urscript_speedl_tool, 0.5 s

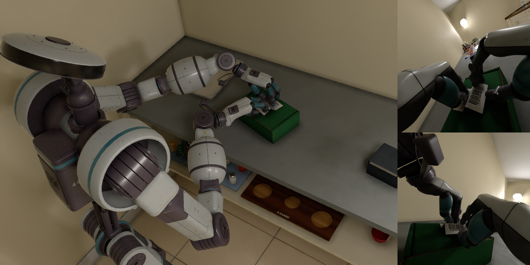R 59 1251 1334, 66 63 41, 72 -69 -10, 19, tips 22 39 153, 30 78 154, 6 78 154. L 113 1259 1385, 35 92 -16, -84 39 39, 0, tips 21 -57 150, 30 -68 156, 6 -64 154. Base. Camera 2215, -11 71 70, 99 15 0

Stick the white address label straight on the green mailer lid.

speedl(in_tool([0.006, 0.013, -0.013, -0.05, 0.03, 0.00]), a=5) # right
rq_move(201) # right
set_thumb([-0.001, -0.004, 0.001]) # right
set_index([0.000, 0.000, 0.000]) # right
set_middle([0.000, 0.000, 0.000]) # right
speedl(in_tool([0.000, 0.000, 0.000, 0.00, 0.00, 0.00]), a=5) # left
rq_move(255) # left
set_thumb([0.000, 0.000, 0.000]) # left
set_index([0.000, 0.000, 0.000]) # left
set_middle([0.000, 0.000, 0.000]) # left
set_base([0.000, 0.000, 0.000])
